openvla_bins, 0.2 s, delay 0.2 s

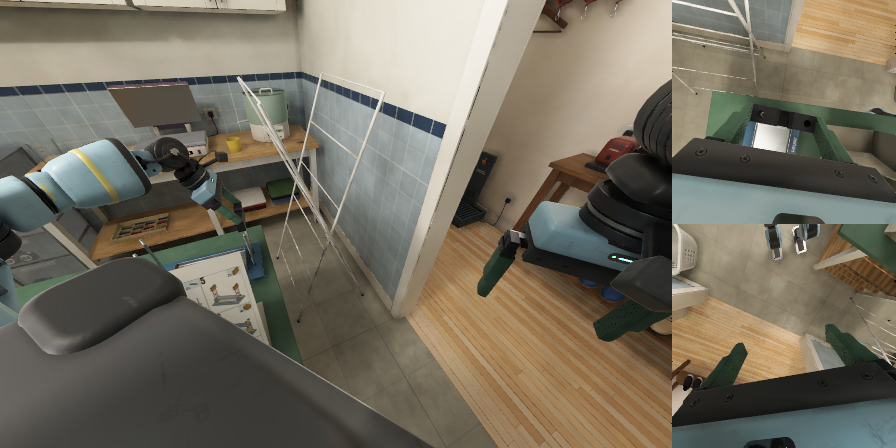R 246 97 268, 0 77 64, -89 -29 35, 110. L -290 -39 654, 46 57 68, 34 60 -73, 82. Base. Head 27 40. Camera 1439, 0 -77 -64

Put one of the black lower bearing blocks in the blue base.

128 128 128 128 128 128 255 128 132 132 128 128 128 163 128 128 128 128 128
